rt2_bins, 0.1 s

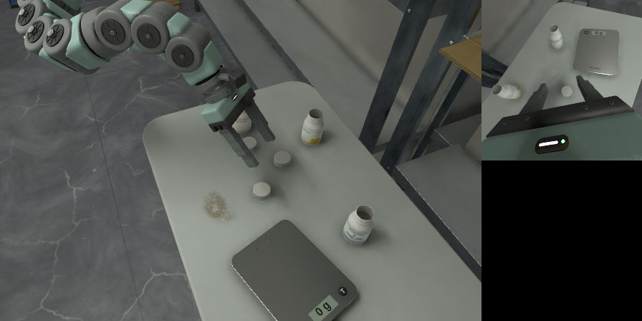R 548 -391 158, 52 -31 -80, -52 -85 0, 70. Base. Camera 479 -906 759, 3 63 -78, 100 -6 0

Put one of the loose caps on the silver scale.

0 128 128 121 128 128 128 93 128 128 128
